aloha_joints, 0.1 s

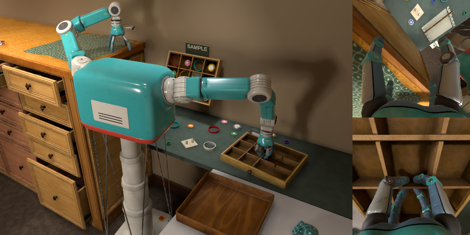R joints 55 96 -107 93 101 -36 62, 284 -617 34, 0 -2 -100, 50 -86 2, 16, tips 0 -15 123, 15 0 123, 0 15 123, -15 0 122. L joints 98 75 -60 106 -63 109 -31, 386 289 461, 0 0 -100, 0 -100 0, 126, tips 0 73 123, 73 0 123, 0 -73 123, -73 0 123. Torso joints 538. Base. Camera -1083 -797 1021, 78 38 -50, 43 -90 -2
[1.706, 1.317, -1.045, 1.856, -1.104, 1.902, -0.544, 1.00, 0.000, 0.073, 0.123, 0.073, 0.000, 0.123, 0.000, -0.073, 0.123, -0.073, 0.000, 0.123, 0.962, 1.667, -1.863, 1.616, 1.771, -0.634, 1.077, 0.13, 0.000, -0.015, 0.123, 0.015, 0.000, 0.123, 0.000, 0.015, 0.123, -0.015, 0.000, 0.122, 0.538, 0.000, 0.000, 0.000]

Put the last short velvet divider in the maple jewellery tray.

[1.706, 1.318, -1.044, 1.856, -1.104, 1.902, -0.544, 1.00, 0.000, 0.073, 0.123, 0.073, 0.000, 0.123, 0.000, -0.073, 0.123, -0.073, 0.000, 0.123, 0.967, 1.675, -1.862, 1.626, 1.766, -0.639, 1.083, 0.15, 0.000, -0.015, 0.123, 0.016, 0.000, 0.123, 0.000, 0.016, 0.123, -0.015, 0.000, 0.122, 0.538, 0.000, 0.000, 0.000]
